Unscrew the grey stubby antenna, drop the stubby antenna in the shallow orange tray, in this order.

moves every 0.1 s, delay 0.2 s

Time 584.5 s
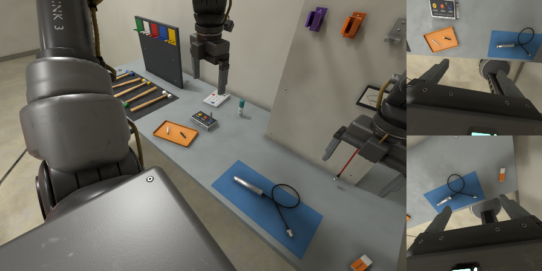C543 R584590313500600500559500420110e581501249 L504569379500600500559500420110e447489352

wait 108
R500501500
R500505500e500506500 L500505500e500506500
R500514500e500514500 L500514500e500514500
R500522500e501521500 L500523500e500522501
R500527500e501524501 L500527500e500524502
R500526500e501524501 L500526500e499524502
R500524499e501523500 L500523499e500523501
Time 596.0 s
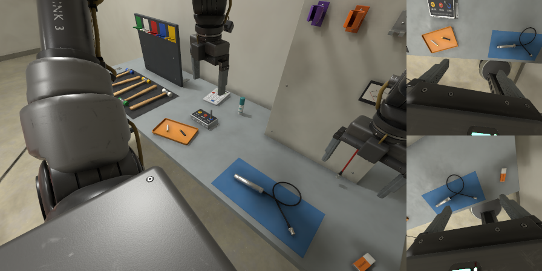C543 R584591314500600500559500420110e581502249 L504570379500600500559500420110e447490353

R500520499e500521499 L500520499e500521499
R500516499e499519498 L500516499e501519497
R500509500e498512499 Le501512497
hold
hold
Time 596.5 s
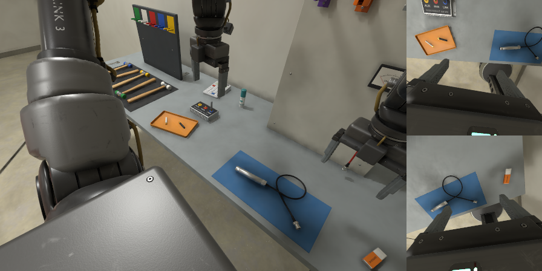C543 R584591313500600500559500420110e581502249 L504570379500600500559500420110e447490353

L500501499
hold
hold
L501506509500521500486
L502512518500541500472
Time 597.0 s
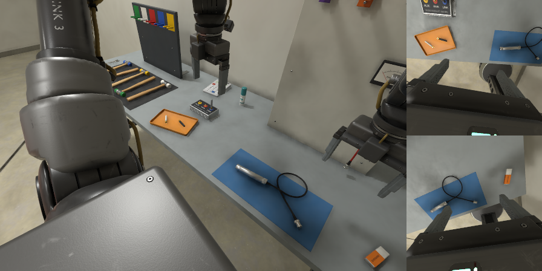C543 R584590314500600500559500420110e581501249 L504569379500600500559500420110e447489352

L503520530500552500500
L504525537500552500474
L505527541501553500500
L505528542501553500485e525517516
L505528541501553500500e525520517
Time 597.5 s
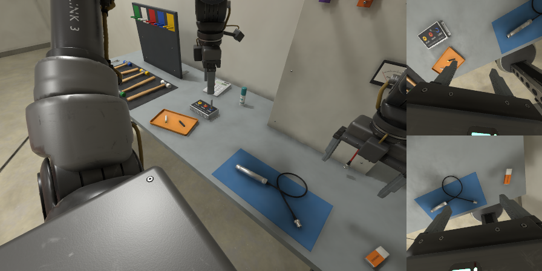C543 R584590314500600500559500420110e581501249 L505576390500600499500499400069e454491355

L504530542500553499486e528520516
L505530542501553499500
L505531541501553499500
L505531539501552500500
L505532538501552500500
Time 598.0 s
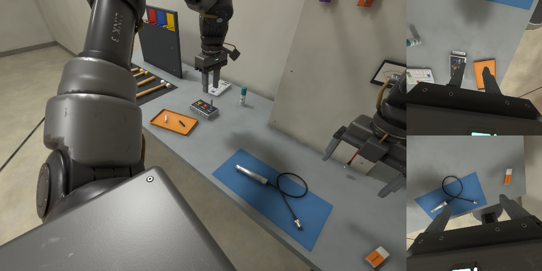C543 R584590313500600500559500420110e581501249 L507589409500600499426499433040e468500363

L504530534501553499500
L503528529501554499500
L503521520501552499500
L502516513501549499500
L501508506501532499500
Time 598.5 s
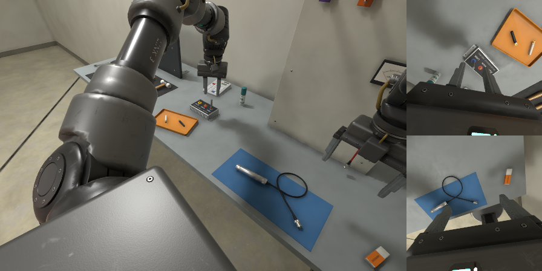C543 R584590313500600500559500420110e581501249 L509606429500600499404500529040e484513368

L501503502500513500500
hold
L500500499500500500500
L500500499
hold
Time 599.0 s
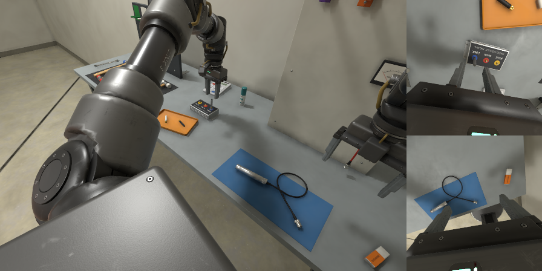C543 R584590314500600500559500420110e581501249 L510611432500600499428500569040e488518370

L500504500500500500495
L499513500
L499521500500500500490
L499525500
L499522500500500500492
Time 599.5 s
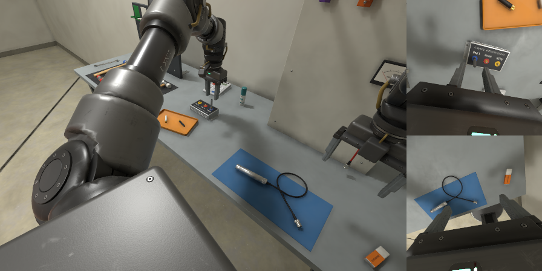C543 R584590314500600500559500420110e581501249 L510613432500600499428500569035e487519370

L500516500
L500509499
hold
hold
hold
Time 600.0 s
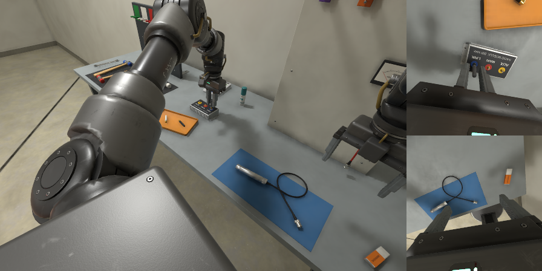C543 R584590313500600500559500420110e581501249 L510622432500600499428500569022e488525372

L500500500500500500478
hold
hold
hold
hold
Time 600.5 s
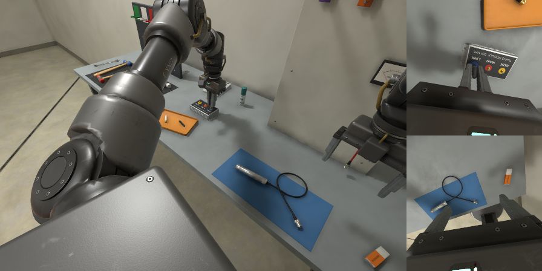C543 R584590313500600500559500420110e581501249 L509623432500600499428500569008e488525372

hold
L501499500501487500500
L501499500501465500500
L500499500500447500500
L500499500500442499500
L500499500501440500500
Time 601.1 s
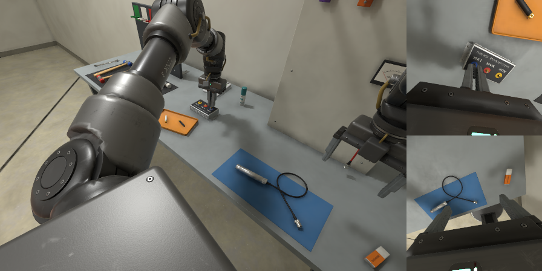C543 R584590313500600500559500420110e581501249 L510623432500600500410500544008e487525372

L500499500501441500500
L500499500500441500500
L499499500500440500500
L499499500500440500500
L499500500500441500500e498506502
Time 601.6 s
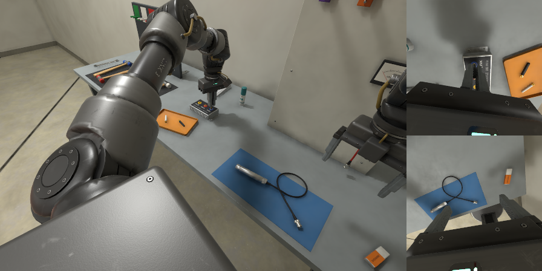C543 R584590313500600500559500420110e581501249 L510623432500600499417500444008e484529374

L499500500500441501500e501502500
L499500499500441501500e501498499
R500500499 L499500499500441500500
L498500499500441500500e500500500
L498500498499441500500e501500500
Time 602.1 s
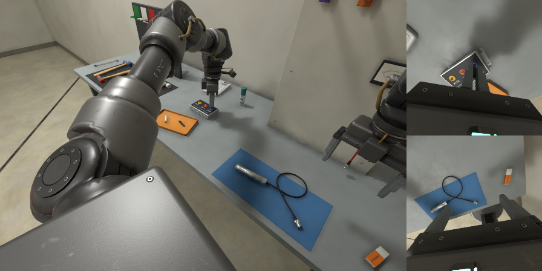C543 R584590314500600500559500420110e581501249 L510623433501600500507500400008e483532375

L498500498499441501500e502499499
L498500498499440501500e501501500
L499500498499441500500e501500500
L499500498499454500500
L499500497500476500500
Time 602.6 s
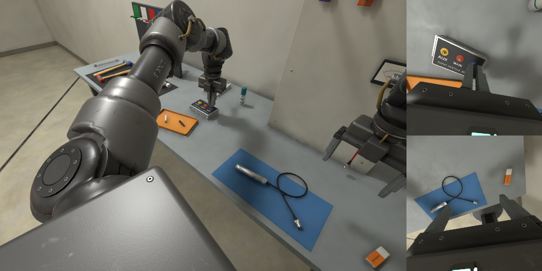C543 R584590313500600500559500420110e581501249 L510623433500600500590500457008e483532375

hold
L499500497499500500500
hold
hold
L500499499500500500500
